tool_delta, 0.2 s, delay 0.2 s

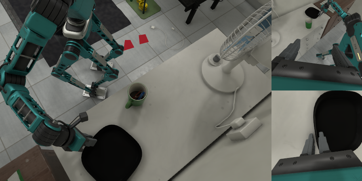R -135 727 51, 45 89 -4, 72 -39 -57, 17. L 93 353 676, -25 60 -76, -95 -2 30, 94. Camera 754, 6 94 34, 100 -6 0

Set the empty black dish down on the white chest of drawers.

R500500448500500500500 L500500500
